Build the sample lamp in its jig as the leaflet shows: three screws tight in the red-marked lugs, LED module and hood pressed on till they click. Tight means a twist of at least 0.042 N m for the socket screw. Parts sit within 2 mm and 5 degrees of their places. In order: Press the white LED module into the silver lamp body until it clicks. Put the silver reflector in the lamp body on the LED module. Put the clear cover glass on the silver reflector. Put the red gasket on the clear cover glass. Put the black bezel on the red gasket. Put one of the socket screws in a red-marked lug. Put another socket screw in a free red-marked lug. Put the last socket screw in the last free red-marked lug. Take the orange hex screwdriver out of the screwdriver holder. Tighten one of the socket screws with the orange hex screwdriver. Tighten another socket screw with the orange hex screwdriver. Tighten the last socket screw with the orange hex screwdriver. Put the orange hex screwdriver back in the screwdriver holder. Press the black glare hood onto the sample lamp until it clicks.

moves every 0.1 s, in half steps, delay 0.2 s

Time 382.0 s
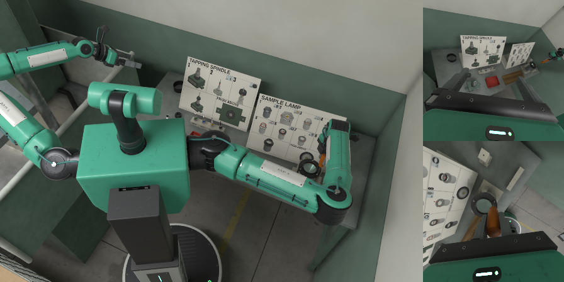C554 R611802445500600502517502401025e580729358 L412737526575559530554473420110e297691451

R496502498498608499500e503498508
R494500498500610500500
R495500496500610500500e501504503
R497502497500610500500
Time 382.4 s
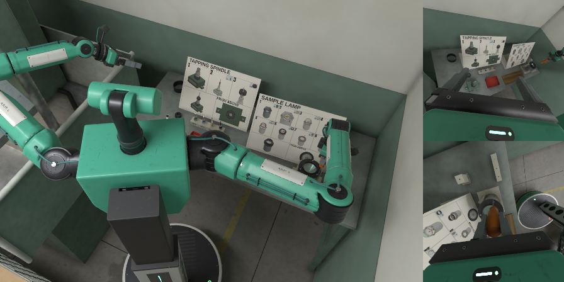C554 R611802444501600500440501420025e581727359 L412737526575559530554473420110e298692451

R497502497502600501500e501498503
R497502497500562500500
R497502497500522500500
hold
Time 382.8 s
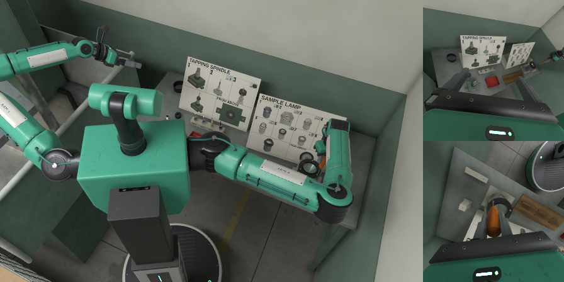C554 R611802444501600500401501488025e581727358 L412736526575559530554473420110e298692451

hold
R499494497499492502500e502488505 Le500492504
R501490498499476502500e503490503
R500490500500440500500e501494503
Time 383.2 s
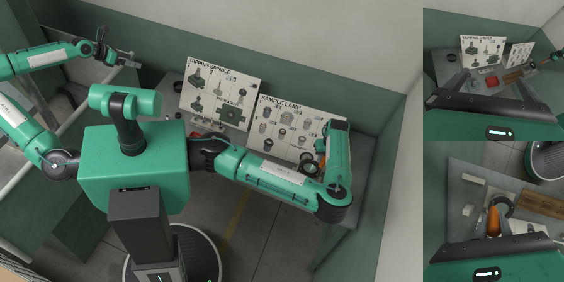C554 R611802444501600500400501498025e581727358 L412736526575559530554473420110e298692451

R496494498500408500500e500502500
R495494496500396500500
R497496497499394502500e501500503
R499498497499392502500
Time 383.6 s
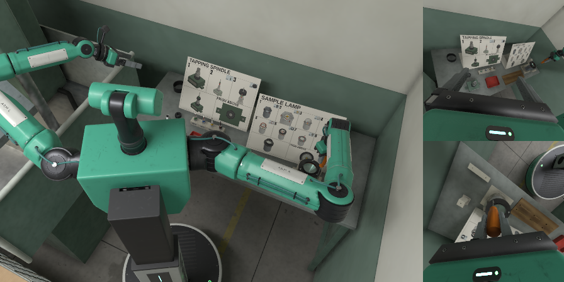C554 R611801444500600500410500457025e581726359 L412737526575559530554473420110e297691451

R501498498500390500500e501504503
R501498498500390500500e501508498
R499498497500392500500
R498496499500392500500e501498503
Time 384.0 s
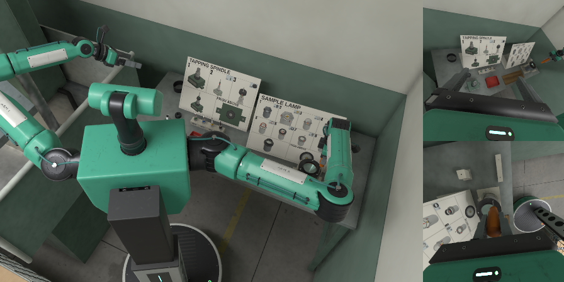C554 R611801444500600500470500405025e581726359 L412736526575559530554473420110e297692451

R498498499499392502500e501504503
R498496499499394502500e501504503
R498496499500392500500e501502503
R498498499500392500500e502504501
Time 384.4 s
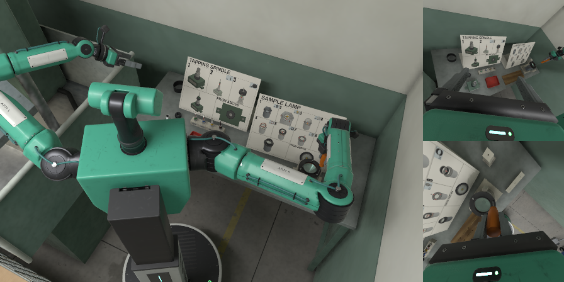C554 R611801445500600500549500413025e581726359 L412737526575559530554473420110e297692451

R498498499499392502500
R498498499499390502500e502498505
R496498498499390502500e501506503
R496496498500392500500e501506503
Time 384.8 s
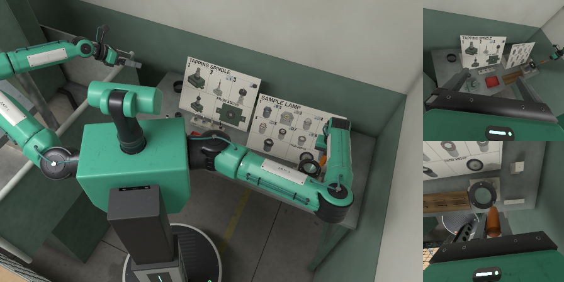C554 R611801445500600500597500476025e581726359 L412736526575559530554473420110e297690452

R497496497500392500500e501502503
R497498497499390502500
R496496498499390502500e501500503
R496498498499392502500e501506498
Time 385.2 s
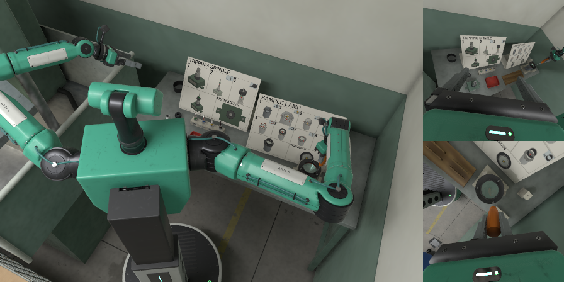C554 R611801445500600500583500555025e581727359 L412736526575559530554473420110e297691451

R497498497500392500500
R497498497500392500500e499498497
R498498495499392502500
R497496497499390502500e501502503
